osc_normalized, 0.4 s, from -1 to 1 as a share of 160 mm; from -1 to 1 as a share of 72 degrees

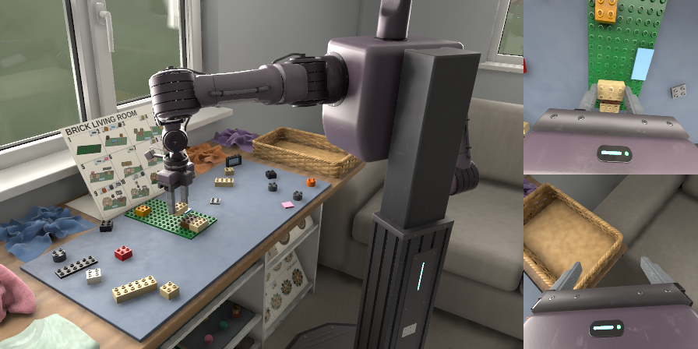R 450 -315 157, 65 -18 -74, -26 -96 1, 110. L 332 464 71, -1 1 -100, 57 -82 -1, 47. Base. Camera -782 768 683, 81 -42 -41, -45 -89 3

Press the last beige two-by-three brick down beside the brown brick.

[0.001, 0.002, 0.000, 0.000, 0.000, 0.000, -1.00, 0.002, -0.018, -0.119, 0.002, -0.001, -0.011, 0.33, 0.000, 0.000, 0.000]
